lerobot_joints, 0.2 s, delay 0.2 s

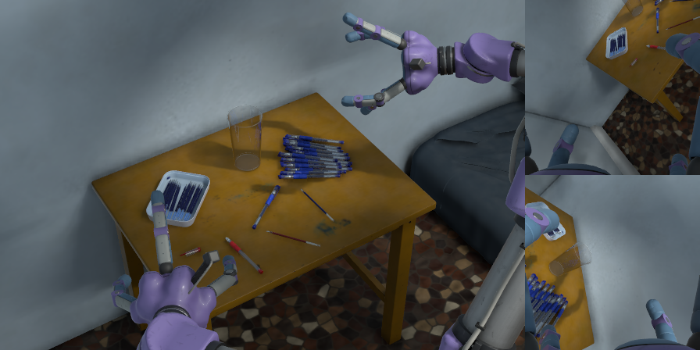R joints -17 26 99 117 -22 -6, 604 -303 325, 90 40 -16, 42 -88 20, 160, tips 0 -92 179, 141 0 162, 0 87 179, -141 0 162. L joints 2 32 78 117 -69 31, 617 321 277, 54 -73 -42, -77 -63 10, 160, tips 0 92 179, 146 0 157, 0 -87 179, -146 0 157. Camera -64 1067 1420, 41 -61 -68, -85 -53 -3
{"right_j1.pos": -16.9, "right_j2.pos": 26.1, "right_j3.pos": 99.2, "right_j4.pos": 117.5, "right_j5.pos": -22.5, "right_j6.pos": -5.6, "right_grip.pos": 82, "right_thumb_x.pos": 0.0, "right_thumb_y.pos": -92.4, "right_thumb_z.pos": 179.0, "right_index_x.pos": 141.4, "right_index_y.pos": 0.0, "right_index_z.pos": 161.7, "right_middle_x.pos": 0.0, "right_middle_y.pos": 87.1, "right_middle_z.pos": 179.1, "right_ring_x.pos": -141.4, "right_ring_y.pos": 0.0, "right_ring_z.pos": 161.7, "left_j1.pos": 2.3, "left_j2.pos": 31.8, "left_j3.pos": 78.1, "left_j4.pos": 117.0, "left_j5.pos": -69.3, "left_j6.pos": 31.1, "left_grip.pos": 82, "left_thumb_x.pos": 0.0, "left_thumb_y.pos": 92.3, "left_thumb_z.pos": 179.3, "left_index_x.pos": 146.3, "left_index_y.pos": 0.0, "left_index_z.pos": 157.1, "left_middle_x.pos": 0.0, "left_middle_y.pos": -87.3, "left_middle_z.pos": 179.1, "left_ring_x.pos": -146.3, "left_ring_y.pos": 0.0, "left_ring_z.pos": 157.1}

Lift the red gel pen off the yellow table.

{"right_j1.pos": -16.9, "right_j2.pos": 26.1, "right_j3.pos": 99.2, "right_j4.pos": 117.6, "right_j5.pos": -22.5, "right_j6.pos": -5.7, "right_grip.pos": 67, "right_thumb_x.pos": 0.0, "right_thumb_y.pos": -79.2, "right_thumb_z.pos": 178.9, "right_index_x.pos": 145.8, "right_index_y.pos": 0.0, "right_index_z.pos": 158.2, "right_middle_x.pos": 0.0, "right_middle_y.pos": 67.8, "right_middle_z.pos": 179.0, "right_ring_x.pos": -145.8, "right_ring_y.pos": 0.0, "right_ring_z.pos": 158.2, "left_j1.pos": -0.4, "left_j2.pos": 24.4, "left_j3.pos": 83.1, "left_j4.pos": 100.5, "left_j5.pos": -62.9, "left_j6.pos": 36.4, "left_grip.pos": 68, "left_thumb_x.pos": 0.0, "left_thumb_y.pos": 80.1, "left_thumb_z.pos": 179.3, "left_index_x.pos": 146.3, "left_index_y.pos": 0.0, "left_index_z.pos": 157.7, "left_middle_x.pos": 0.0, "left_middle_y.pos": -69.6, "left_middle_z.pos": 179.1, "left_ring_x.pos": -146.3, "left_ring_y.pos": 0.0, "left_ring_z.pos": 157.7}
